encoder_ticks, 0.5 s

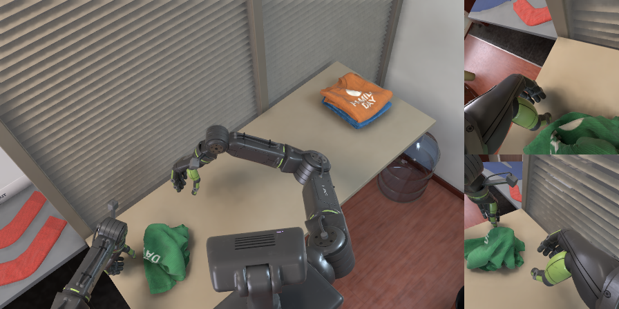R joints 66 39 -49 96 78 -77 27, 524 -107 184, -22 30 -93, 88 47 -5, 36, tips 15 22 124, 21 72 126, 4 72 126, -13 73 122, -27 75 109. L joints 84 33 -93 89 69 -90 118, 534 159 55, -14 -32 -94, -47 -81 34, 31, tips 14 -24 124, 21 -69 125, 4 -70 125, -13 -70 122, -28 -72 109. Torso joints 479. Base. Camera -203 141 1290, 52 -31 -79, -63 -77 -12
2799,2493,1488,3145,2939,1176,2358,36,15,22,124,21,72,126,4,72,126,-13,73,122,-27,75,109,3006,2422,992,3059,2833,1027,3392,31,14,-24,124,21,-69,125,4,-70,125,-13,-70,122,-28,-72,109,479,0,0,2048

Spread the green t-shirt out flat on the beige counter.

2799,2493,1488,3145,2939,1176,2358,36,15,21,124,21,72,126,4,72,125,-13,72,122,-27,74,109,2986,2356,962,3043,2789,987,3483,31,15,-24,124,21,-69,125,4,-70,125,-13,-70,122,-28,-72,109,479,0,0,2048
